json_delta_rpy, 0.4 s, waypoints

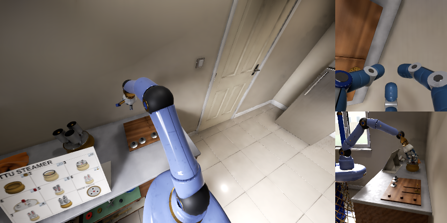R 720 91 258, 52 7 -85, 85 -15 51, 22, tips 0 -19 147, 16 9 147, -16 9 147. Base. Camera 16 114 785, 66 -31 -68, -42 -91 0

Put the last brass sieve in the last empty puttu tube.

{"arm": {"position": {"x": -0.8, "y": 1.2, "z": 0.7}, "rotation": {"roll": -0.1, "pitch": 0.0, "yaw": 0.0}, "thumb": {"thumb_x": 0.0, "thumb_y": -0.1, "thumb_z": 0.0}, "index": {"index_x": 0.3, "index_y": -0.3, "index_z": 0.0}, "middle": {"middle_x": -0.4, "middle_y": -0.5, "middle_z": 0.1}}, "base": {"forward": -0.1, "left": -22.2, "turn_left": 0.0}}
